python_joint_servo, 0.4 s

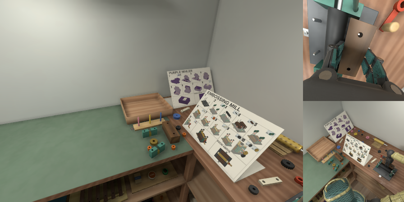R joints 141 61 32 118 105 72 -11, 617 -385 75, -2 0 -100, 80 -60 -1, 59. Torso joints 594. Base. Camera 127 49 598, 74 48 -47, 55 -84 0
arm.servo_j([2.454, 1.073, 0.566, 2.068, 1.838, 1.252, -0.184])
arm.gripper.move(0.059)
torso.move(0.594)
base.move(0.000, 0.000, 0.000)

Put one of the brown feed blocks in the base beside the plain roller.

arm.servo_j([2.457, 1.072, 0.564, 2.070, 1.831, 1.253, -0.179])
arm.gripper.move(0.074)
